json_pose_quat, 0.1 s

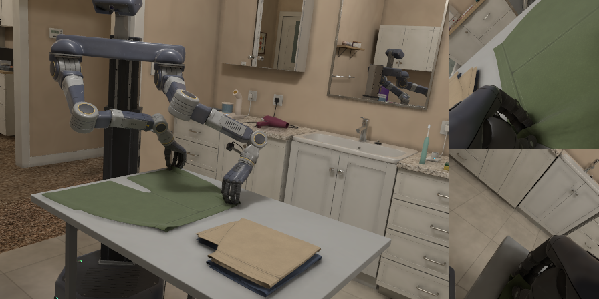R 73 251 815, 0 -1 -100, -74 67 0, 7, tips 15 32 124, 21 54 126, 4 54 126, -12 52 122, -28 54 109. L 446 475 817, 1 -1 -100, -74 67 -1, 10, tips 15 -33 125, 21 -58 126, 4 -59 125, -12 -54 122, -28 -58 110. Base. Camera 1862 304 1326, -97 9 -22, 7 99 9
{"right": {"position": [0.073, 0.251, 0.815], "rotation": [0.002, 0.404, -0.915, 0.002], "gripper": 0.007, "thumb": [0.015, 0.032, 0.124], "index": [0.021, 0.054, 0.126], "middle": [0.004, 0.054, 0.126], "ring": [-0.012, 0.052, 0.122], "little": [-0.028, 0.054, 0.109]}, "left": {"position": [0.446, 0.475, 0.817], "rotation": [0.002, -0.405, 0.914, -0.005], "gripper": 0.010, "thumb": [0.015, -0.033, 0.125], "index": [0.021, -0.058, 0.126], "middle": [0.004, -0.059, 0.125], "ring": [-0.012, -0.054, 0.122], "little": [-0.028, -0.058, 0.110]}, "base": [0.000, 0.000, 0.000]}

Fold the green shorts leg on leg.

{"right": {"position": [0.075, 0.250, 0.812], "rotation": [0.002, 0.405, -0.914, 0.003], "gripper": 0.000, "thumb": [0.015, 0.036, 0.124], "index": [0.021, 0.049, 0.125], "middle": [0.004, 0.048, 0.125], "ring": [-0.012, 0.047, 0.121], "little": [-0.028, 0.049, 0.109]}, "left": {"position": [0.447, 0.475, 0.813], "rotation": [-0.001, -0.406, 0.914, -0.001], "gripper": 0.000, "thumb": [0.015, -0.039, 0.124], "index": [0.021, -0.051, 0.125], "middle": [0.004, -0.054, 0.125], "ring": [-0.012, -0.048, 0.121], "little": [-0.027, -0.052, 0.110]}}
